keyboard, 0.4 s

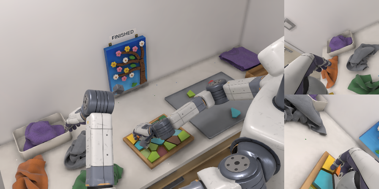R -51 980 839, -11 99 11, -70 -15 70, 33, tips 15 14 124, 15 80 126, 6 44 70, -10 41 61, -21 39 57. L -214 670 626, 0 100 0, 79 0 -61, 96, tips 15 12 123, 21 -106 124, 4 -106 125, -12 -107 122, -28 -104 102. Base. Camera 1028, -3 63 77, 100 5 0

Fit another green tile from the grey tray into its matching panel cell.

R> d39 r17 w50 k1 e12 l1 x5 thumb 0 1 0 index 0 -2 0 middle 0 -1 1 ring 0 -1 2 little 0 0 1
